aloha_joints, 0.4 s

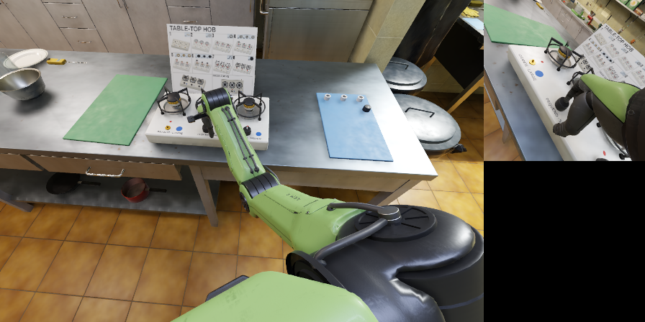R joints 37 0 76 -76 1, 674 -159 102, -1 0 -100, 100 -2 -1, 34, tips 15 13 124, 15 81 125, 6 43 74, -10 40 66. Torso joints 807. Base. Head -26 54. Camera 115 -32 672, 52 -25 -81, -44 -90 0
[0.643, 0.008, 1.324, -1.327, 0.015, 0.36, 0.015, 0.013, 0.124, 0.015, 0.081, 0.125, 0.006, 0.043, 0.074, -0.010, 0.040, 0.066, 0.807, 0.000, 0.000, 0.000, -0.451, 0.951]

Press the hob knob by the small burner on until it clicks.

[0.643, 0.008, 1.290, -1.297, 0.015, 0.36, 0.015, 0.014, 0.124, 0.015, 0.080, 0.126, 0.006, 0.044, 0.074, -0.010, 0.040, 0.066, 0.807, 0.000, 0.000, 0.000, -0.450, 0.951]
